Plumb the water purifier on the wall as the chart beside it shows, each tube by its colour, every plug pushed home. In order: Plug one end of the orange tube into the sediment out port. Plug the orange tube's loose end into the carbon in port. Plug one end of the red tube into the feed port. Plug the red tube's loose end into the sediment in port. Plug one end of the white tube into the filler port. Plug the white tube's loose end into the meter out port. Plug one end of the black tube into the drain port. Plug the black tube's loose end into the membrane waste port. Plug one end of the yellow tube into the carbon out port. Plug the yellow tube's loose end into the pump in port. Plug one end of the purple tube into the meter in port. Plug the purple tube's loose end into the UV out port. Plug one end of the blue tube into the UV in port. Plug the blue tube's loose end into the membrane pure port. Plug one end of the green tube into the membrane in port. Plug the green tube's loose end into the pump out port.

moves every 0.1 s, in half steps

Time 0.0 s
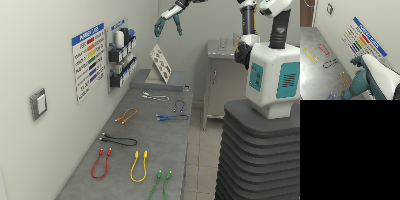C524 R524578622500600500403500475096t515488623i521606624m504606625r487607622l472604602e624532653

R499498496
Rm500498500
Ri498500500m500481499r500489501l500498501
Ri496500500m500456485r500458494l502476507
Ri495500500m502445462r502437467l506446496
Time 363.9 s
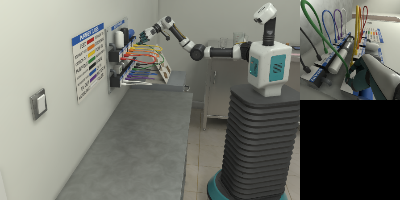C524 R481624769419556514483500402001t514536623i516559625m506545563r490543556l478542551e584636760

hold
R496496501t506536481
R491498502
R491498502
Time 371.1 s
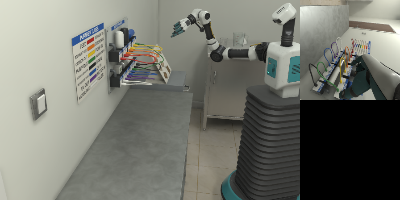C524 R539606759418556514483500402057t515497625i515596626m507544574r490540566l479539560e623643776

hold
hold
hold
hold
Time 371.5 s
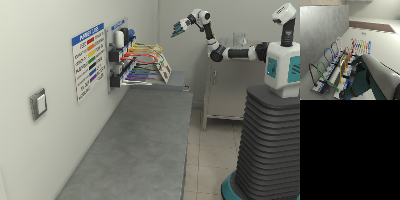C524 R539606759418556514483500402057t515497625i515596626m507544574r490540566l479539560e623643776

hold
hold
hold
hold
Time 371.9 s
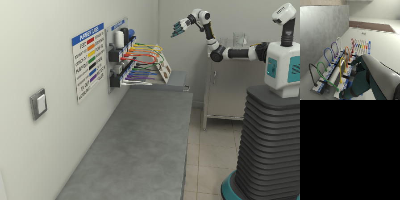C524 R539606759418556514483500401057t515497625i515596626m507544574r490540566l479539560e623643776

done
